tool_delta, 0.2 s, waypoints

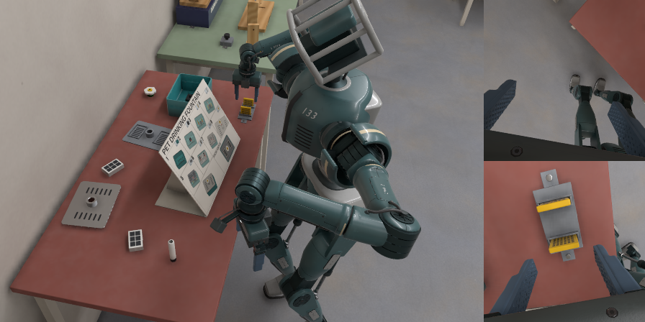R 51 1170 1588, 1 100 0, 98 -1 -19, 68. L 42 926 668, 0 100 0, -33 0 95, 110. Base. Camera 1268, 2 70 72, 100 -3 0

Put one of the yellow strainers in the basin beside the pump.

R500500502500500500500 L500500501 B500500500
